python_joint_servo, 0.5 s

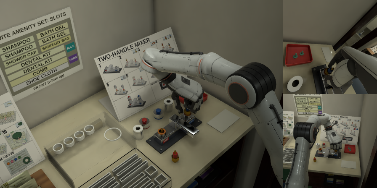R joints 2 37 75 -65 118 98, 617 -126 81, -1 1 -100, -71 -70 0, 19, tips 21 38 176, 22 95 177, 9 63 93, -14 59 83, -31 57 75. Torso joints 408. Base. Camera -11 595 964, 61 -47 -64, -64 -76 -6
arm.servo_j([0.031, 0.640, 1.309, -1.139, 2.056, 1.705])
arm.gripper.move(0.019)
arm.move_thumb(0.021, 0.038, 0.176)
arm.move_index(0.022, 0.095, 0.177)
arm.move_middle(0.009, 0.063, 0.093)
arm.move_ring(-0.014, 0.059, 0.083)
arm.move_little(-0.031, 0.057, 0.075)
torso.move(0.408)
base.move(0.000, 0.000, 0.000)

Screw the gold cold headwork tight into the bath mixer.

arm.servo_j([0.006, 0.280, 1.845, -1.081, 1.171, 1.430])
arm.gripper.move(0.022)
arm.move_thumb(0.022, 0.037, 0.176)
arm.move_index(0.022, 0.096, 0.177)
arm.move_middle(0.009, 0.062, 0.103)
arm.move_ring(-0.014, 0.057, 0.093)
arm.move_little(-0.029, 0.055, 0.084)
